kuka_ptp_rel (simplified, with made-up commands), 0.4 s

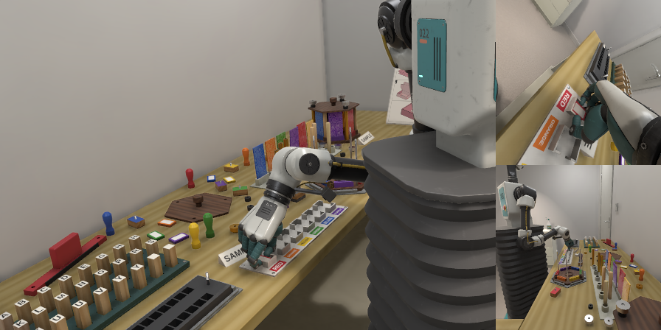R joints -17 6 125 22 -71 -50, 345 -207 3, 19 -17 -97, 68 74 0, 11, tips 17 28 107, 18 65 107, 6 44 68, -10 42 60, -21 41 55. Torso joints 385. Base. Camera 495 740 546, -14 -94 -32, -98 18 -10

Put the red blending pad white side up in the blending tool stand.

PTP_REL {A1 -0.07, A2 -0.21, A3 0.19, A4 -0.41, A5 0.00, A6 0.42}
GRIP(14.8)
SET_thumb({thumb_x 0.3, thumb_y -4.5, thumb_z 1.3})
SET_index({index_x -0.5, index_y 5.8, index_z 0.7})
